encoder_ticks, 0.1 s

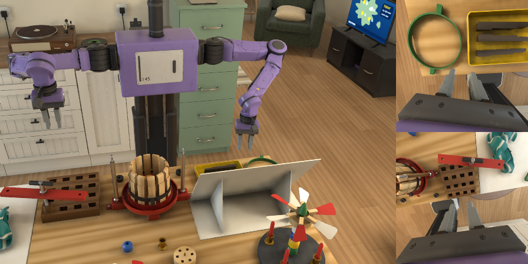R joints 102 83 98 109 -28 -139 -98, 424 -410 332, 0 0 -100, -1 -100 0, 26. L joints 92 90 66 132 -86 -80 -125, 366 324 89, 10 -4 -99, -24 -97 1, 34. Torso joints 796. Base. Camera 1557 -207 1019, -80 22 -56, 24 97 3
3211,2996,3165,3291,1731,461,929,26,3090,3069,2795,3552,1073,1137,625,34,796,0,0,2048

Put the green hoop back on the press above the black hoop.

3211,2995,3165,3290,1730,461,928,26,3088,3174,2775,3494,1072,1179,424,34,796,0,0,2048
